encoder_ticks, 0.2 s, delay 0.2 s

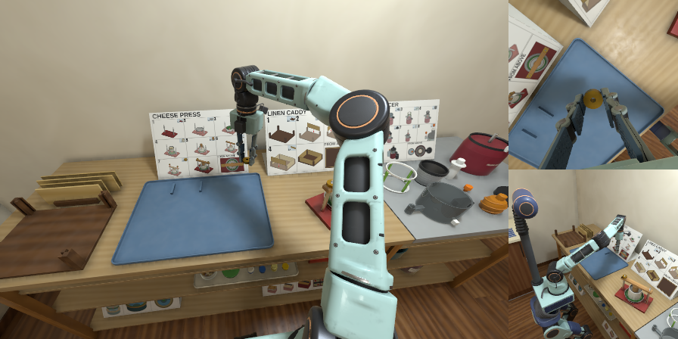R joints 27 53 69 69 133 -87 71, 610 79 186, -1 2 -100, -59 -80 -1, 30. Torso joints 284. Base. Head -7 40. Camera 5 125 631, 77 -9 -64, -12 -99 0
2350,2655,2834,2837,3556,1063,2854,30,284,0,0,2048,1969,2498

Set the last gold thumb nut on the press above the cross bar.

2507,2636,2900,2879,3547,1029,2567,21,285,0,0,2048,1969,2498
